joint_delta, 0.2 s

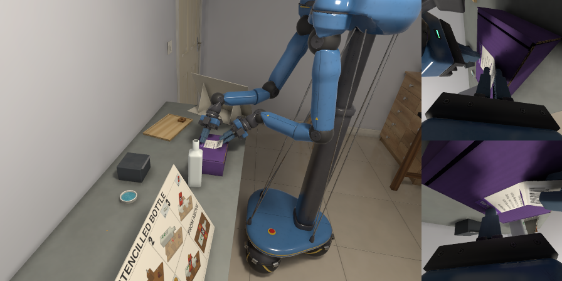R joints -33 21 72 25 -63 -43, 531 180 95, 21 59 -78, -94 33 0, 0. L joints -38 -20 108 -55 -66 152, 433 153 98, 77 34 -54, -57 -1 -82, 12. Torso joints 733. Base. Camera 322 1305 773, 13 -85 -51, -98 -18 5

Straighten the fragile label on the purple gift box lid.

R500500496499500500501 L499500501501497499501 B500500500
